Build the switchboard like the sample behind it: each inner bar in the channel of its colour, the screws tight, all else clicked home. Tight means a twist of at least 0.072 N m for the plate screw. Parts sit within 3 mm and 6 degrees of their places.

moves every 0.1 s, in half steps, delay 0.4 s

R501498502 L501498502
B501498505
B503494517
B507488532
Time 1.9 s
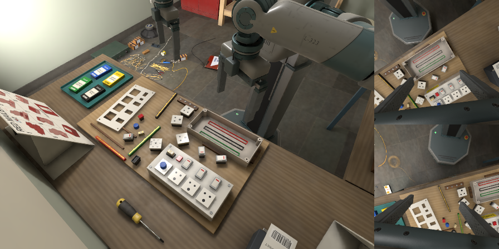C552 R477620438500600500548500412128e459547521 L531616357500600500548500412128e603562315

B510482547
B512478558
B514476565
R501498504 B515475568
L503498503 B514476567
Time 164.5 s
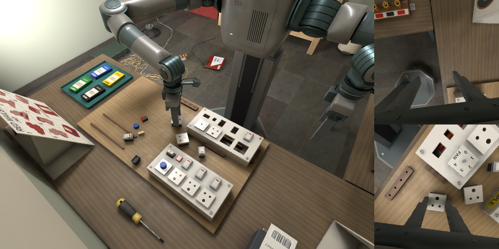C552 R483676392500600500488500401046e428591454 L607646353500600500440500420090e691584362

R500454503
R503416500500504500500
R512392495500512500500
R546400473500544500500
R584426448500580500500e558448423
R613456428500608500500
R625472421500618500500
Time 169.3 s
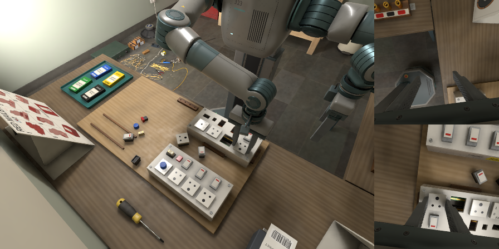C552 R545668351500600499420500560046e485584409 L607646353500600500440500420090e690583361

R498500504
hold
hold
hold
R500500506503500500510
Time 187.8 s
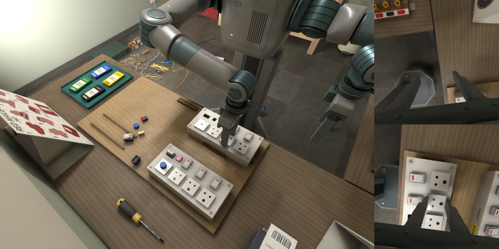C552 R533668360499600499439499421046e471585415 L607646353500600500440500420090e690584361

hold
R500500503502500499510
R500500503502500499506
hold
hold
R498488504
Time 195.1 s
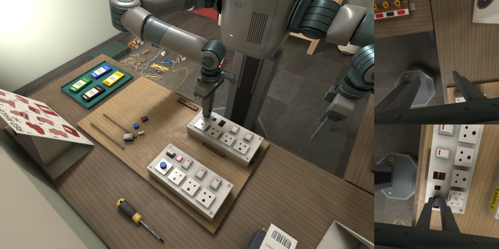C552 R515663391499600500439500421020e444580435 L607646353500600500440500420090e691585362

hold
R500500503
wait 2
R500498503
hold
R498498501499498498500
R498500501
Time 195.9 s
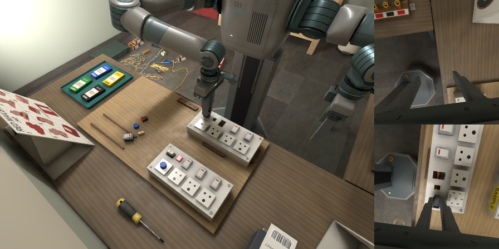C552 R515663391499600500439500421020e444580435 L607646353500600500440500420090e691585362

R498502501
R500504503
R500504503
R500506503
R500510503
R500514503
R500516503
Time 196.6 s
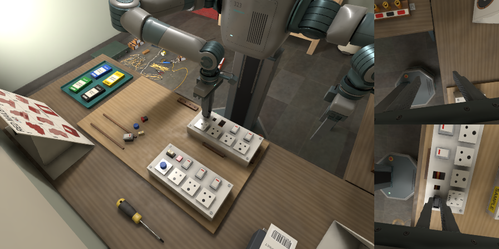C552 R515664391500600500440500420020e444581435 L606646353500600500440500420090e691585362

R500522503
R500530503
R500536503
R500540503
R500546503
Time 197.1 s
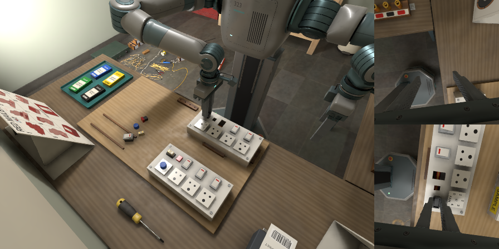C552 R515666391500600500440500420020e444582435 L607646353500600500440500420090e691585362

R500544503
R498534504
R498522504
R498512504
R500504503
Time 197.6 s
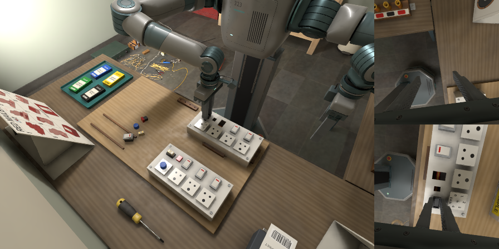C552 R515669391500600499440499420020e444584434 L607646353500600500440500420090e690585361

R500500503
hold
hold
hold
R500500503502500499510
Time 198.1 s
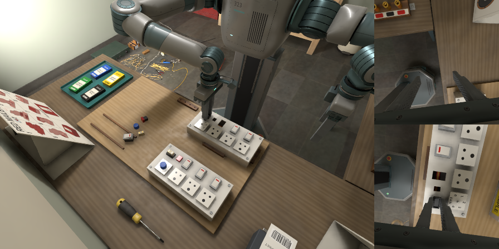C552 R515669391500600499440499420020e444584434 L607646353500600500440500420090e690585361

R500500503502500499506
hold
hold
R498496504
R500482503
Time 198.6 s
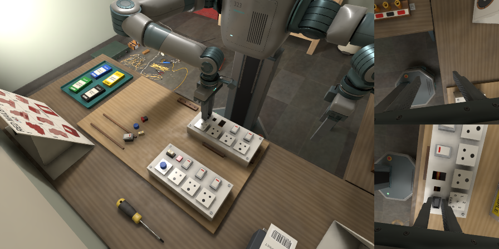C552 R515669391500600500440500420030e444584434 L607646353500600500440500420090e691585362

R497464503500498500500
R473456497500488500500
R438458490500476500500e472470535
R399472482500460500500
R370484475500448500500
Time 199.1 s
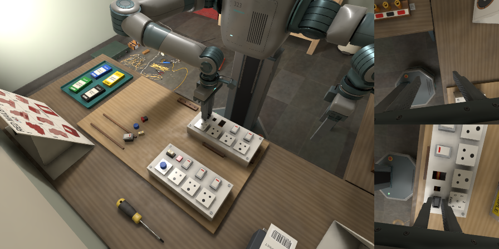C552 R515667391500600500440500420026e444584435 L607646353500600500440500420090e691585362

R356496474500442500500
R350502471498440501496
R347508471498438501500
R347512471498438501500
R349518473498438501500e472522541
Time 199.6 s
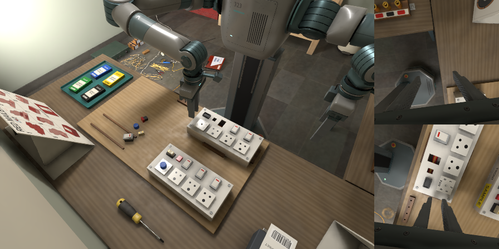C552 R498661387500600500461501408026e437580443 L606646353500600500440500420090e691585362

R352522473498438501500e479518531
R366530477498444501500
R385538478498452501500
R417538484498466501500
R450538491498478501500
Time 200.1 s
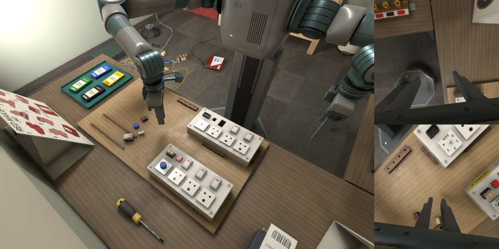C552 R465663381501600500505500400022e428584455 L607646353500600500440500420090e691585362

R476528497
hold
hold
R500500503
hold
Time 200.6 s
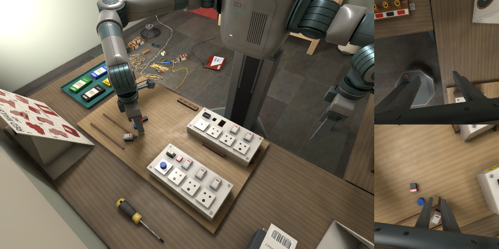C552 R446671377501600500533500406022e426589459 L606646353500600500440500420090e691585362

hold
R500510503
R500520503500500503500
R500524503
R501522502
R500516503500500500500
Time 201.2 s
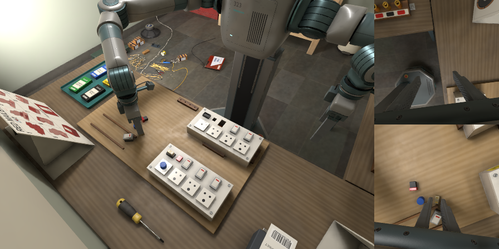C552 R445673377501600500534500406022e426590459 L606646353500600500440500420090e691585362

R500510503
R500506503
hold
R500502503
R500500503500500500478
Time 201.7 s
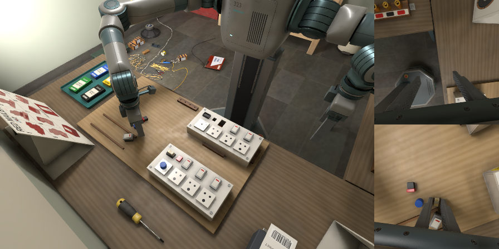C552 R445678376499600500534500406022e426593458 L607646353500600500440500420090e691585362

hold
hold
hold
R500494503
R500478503
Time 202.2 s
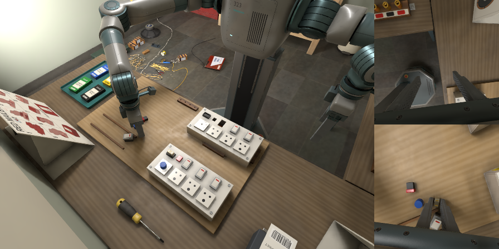C552 R445678376500600500534500406011e426593458 L607646353500600500440500420090e691585362

R505458503500502500500
R532438509500512500500
R565430517500526500500
R602434525500542500500
R628446532500552500500
R644460534500560497500e521468469
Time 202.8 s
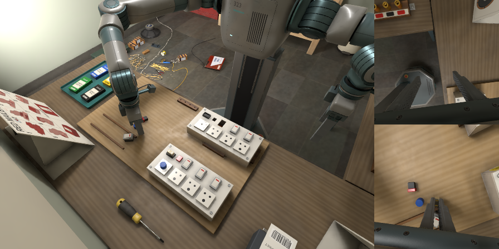C552 R446674377499600500533500406010e426592458 L606646353500600500440500420090e691585362

R649470534500562497500
R653478536500564497500
R653484536502564499500
R655488535502564499500
R652490535500562500500
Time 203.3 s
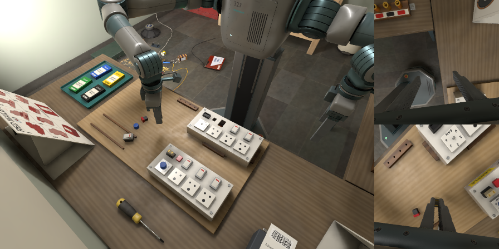C552 R469663382499600500500500400010e428584456 L607646353500600500440500420090e691585362

R638494534499558498500e558486433
R617498531499550498500e555486441
R577512521500534497500
R540524513
R512524505
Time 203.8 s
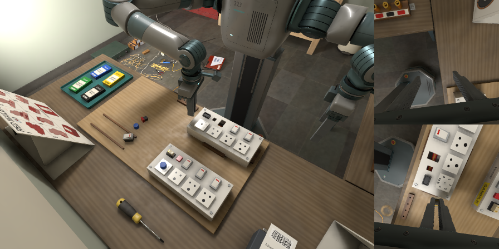C552 R502660388499600500455500411010e437579443 L607646353500600500440500420090e691584362

hold
hold
R500498503
hold
hold
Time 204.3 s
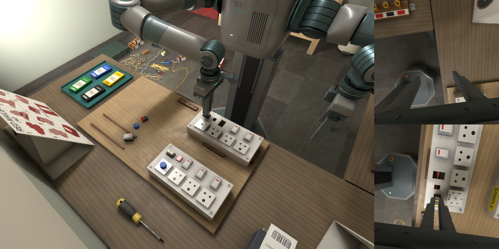C552 R515663391500600500439500421010e444579435 L606646353500600500440500420090e690584361

R500500503
hold
R500502503
R500504503
R500504503
R500506503
R500506503
